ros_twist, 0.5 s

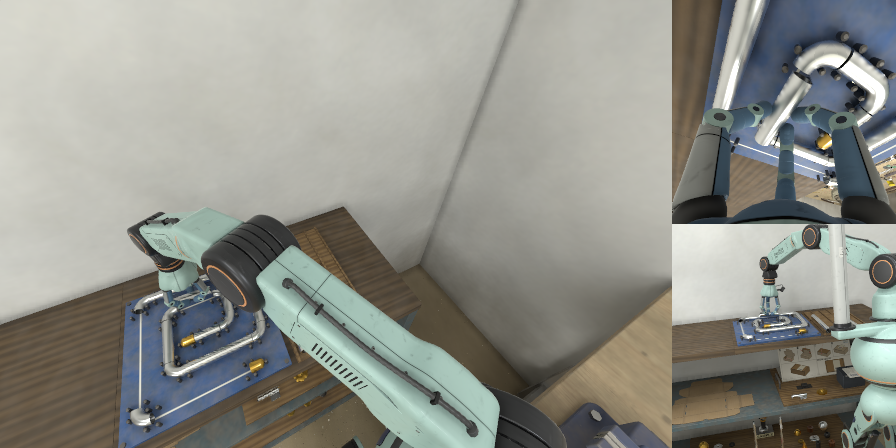R 563 365 861, 0 8 -100, -100 0 0, 22, tips 0 -24 146, 12 11 143, -12 11 143. Base. Camera 45 173 1528, 63 -32 -71, -45 -89 0

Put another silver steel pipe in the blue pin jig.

twist: {linear: {x: 0.000, y: -0.005, z: -0.016}, angular: {x: -0.04, y: 0.00, z: 0.00}}
gripper: {position: 0.007}
thumb: {thumb_x: 0.000, thumb_y: 0.000, thumb_z: 0.000}
index: {index_x: 0.000, index_y: 0.000, index_z: 0.000}
middle: {middle_x: 0.000, middle_y: 0.000, middle_z: 0.000}
cmd_vel: {linear: {x: 0.000, y: 0.000}, angular: {z: 0.000}}
